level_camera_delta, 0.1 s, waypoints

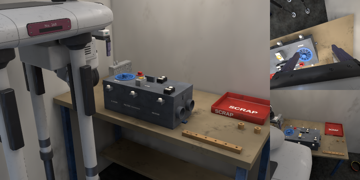R -193 365 1494, 0 100 0, -77 0 64, 110. Base. Camera 670, -1 37 93, 100 2 0

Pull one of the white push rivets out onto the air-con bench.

R530550450500502500451 B500500500
